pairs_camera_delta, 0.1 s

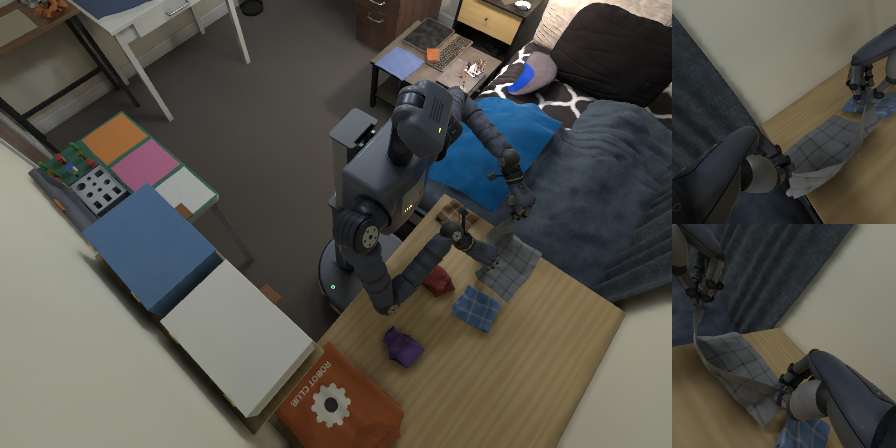R 535 129 1274, 32 51 80, 88 15 -45, 0, tips 16 44 123, 21 57 126, 4 55 125, -13 50 122, -27 52 110. L 667 -25 1338, 3 73 68, -52 -57 64, 0, tips 14 -46 124, 22 -51 126, 5 -49 125, -12 -47 122, -27 -49 110. Base. Camera 1310, -3 -44 -90

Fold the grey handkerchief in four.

R: position x=+2 y=+1 z=-3 rotation rx=+0.4 ry=-0.9 rz=+0.4 thumb thumb_x=+1 thumb_y=+11 thumb_z=-4 index index_x=+0 index_y=-9 index_z=-3 middle middle_x=+0 middle_y=-4 middle_z=-2 ring ring_x=+0 ring_y=+1 ring_z=+0 little little_x=+0 little_y=+1 little_z=+0 | L: position x=+4 y=+3 z=-3 rotation rx=+0.8 ry=-0.6 rz=+0.3 thumb thumb_x=+5 thumb_y=-31 thumb_z=-17 index index_x=-3 index_y=+21 index_z=-10 middle middle_x=+0 middle_y=+9 middle_z=-5 ring ring_x=+0 ring_y=-1 ring_z=+0 little little_x=+0 little_y=+0 little_z=+0 | base forward=+0 left=+0 turn_left=+0.0
